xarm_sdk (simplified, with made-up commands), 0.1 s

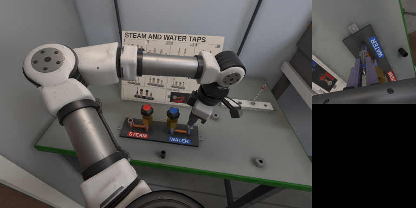R 591 -62 96, 6 20 -98, -96 27 0, 9. Base. Head 8 46. Camera 250 12 515, 69 10 -72, 15 -99 0
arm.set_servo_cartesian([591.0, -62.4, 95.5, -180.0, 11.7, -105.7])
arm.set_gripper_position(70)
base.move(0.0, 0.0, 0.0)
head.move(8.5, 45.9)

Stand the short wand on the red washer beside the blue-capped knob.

arm.set_servo_cartesian([590.9, -62.5, 94.5, -179.9, 11.5, -105.7])
arm.set_gripper_position(170)
base.move(0.0, 0.1, 0.0)
